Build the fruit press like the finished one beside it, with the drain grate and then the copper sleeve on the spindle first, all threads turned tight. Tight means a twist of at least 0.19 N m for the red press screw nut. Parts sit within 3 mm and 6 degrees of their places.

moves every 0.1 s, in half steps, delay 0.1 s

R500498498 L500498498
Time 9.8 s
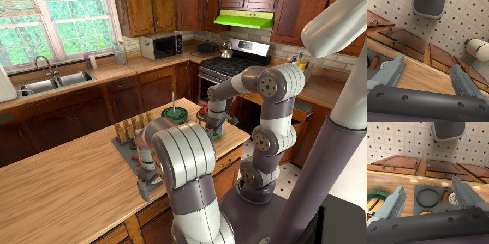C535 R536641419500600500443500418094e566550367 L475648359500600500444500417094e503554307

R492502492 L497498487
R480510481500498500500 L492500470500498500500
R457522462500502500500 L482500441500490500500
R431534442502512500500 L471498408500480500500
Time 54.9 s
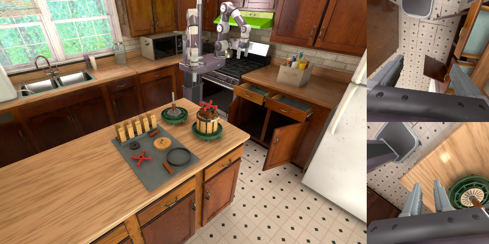C535 R521657636500600500515500401025e520539669 L633629695500600499579501561094e597533741

B462501500
B466501500
B471501500
B475501500
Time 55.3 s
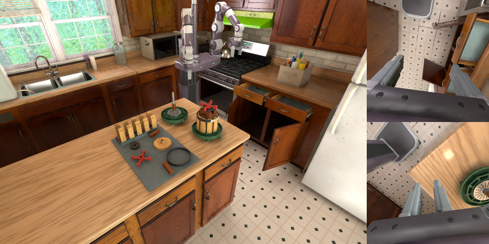C535 R512657649500600500515500401025e510539682 L623629708500600499579501561094e587533754

B479500500
B484500500
B489500500
B493500500
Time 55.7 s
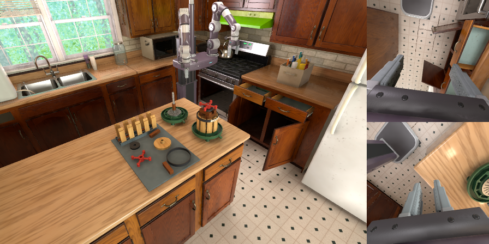C535 R506657656500600500515500401025e504539689 L617629716500600499579501561094e582533761

hold
B497498503
B494495507
B490490513
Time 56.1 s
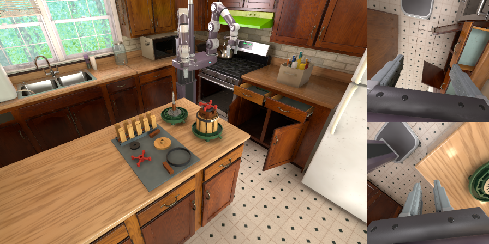C535 R505657657500600500515500401025e503539690 L616629717500600500579501562094e580533763

B486486518
B482482523
B478478527
B474474532
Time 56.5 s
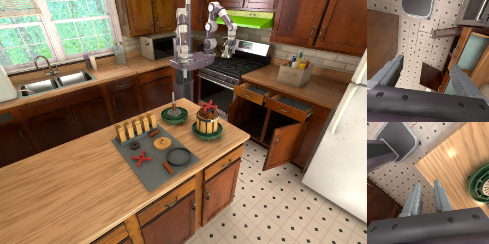C535 R502657657499600500520500402025e498539690 L611629723499600500576501565094e571533767

B471470537
B468467541
B465464545
B462461548
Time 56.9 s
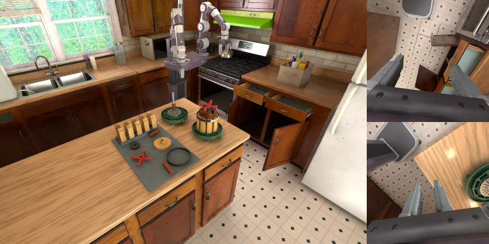C535 R495657656499600500530500405025e488539689 L596629733499600499568501573094e553533772

B459457552
B457454555
B455453558
B453450561
